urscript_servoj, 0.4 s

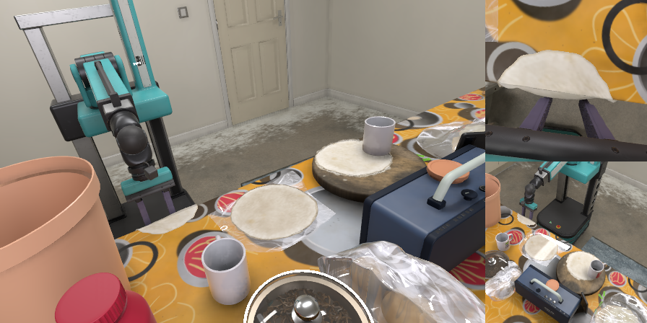R joints -1 79 39 0 -68 1, 649 9 704, 19 0 -98, 0 -100 0, 55. Torso joints 552. Camera 1330 -21 1246, -79 35 -50, 47 87 -12
servoj([-0.0156, 1.3838, 0.039, -0.0029, -1.1953, 0.0156])
rq_move(146)
set_torso([0.552])

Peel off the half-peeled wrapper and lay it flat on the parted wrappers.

servoj([-0.0158, 1.3855, 0.048, -0.0029, -1.1979, 0.0159])
